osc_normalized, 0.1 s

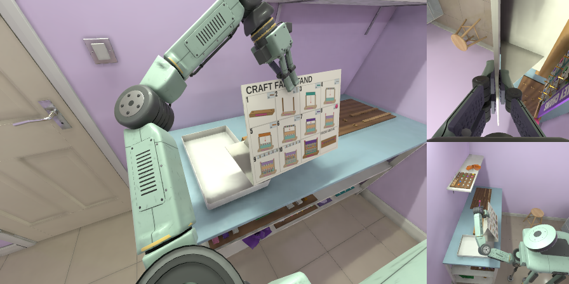R 563 -400 398, -39 -52 -76, 87 6 -49, 3. Base. Head -21 42. Camera 235 -30 550, 70 -27 -66, -35 -94 0

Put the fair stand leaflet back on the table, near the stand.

[-0.013, -0.159, -0.051, 0.000, 0.000, 0.000, 1.00, 0.000, 0.000, 0.000, 0.000, 0.000]
